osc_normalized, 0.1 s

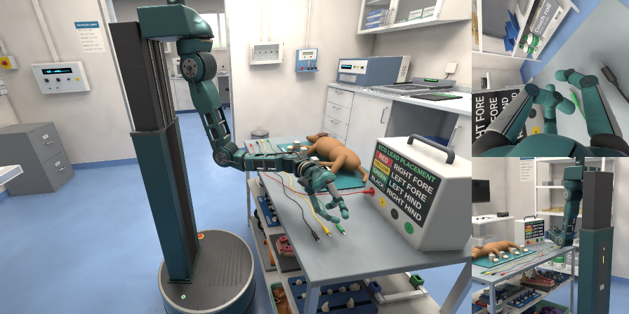R 517 -325 94, 42 -72 -56, -20 53 -83, 27, tips 0 29 106, 16 9 152, -15 9 152. Base. Camera 266 -830 518, -8 91 -42, 100 6 -5

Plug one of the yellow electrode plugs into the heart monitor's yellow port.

[-0.054, 0.010, -0.035, 0.056, 0.041, -0.079, 0.64, 0.000, 0.000, 0.000, 0.000, 0.000, 0.000, 0.000, 0.000, 0.000, 0.000, 0.000, 0.000]
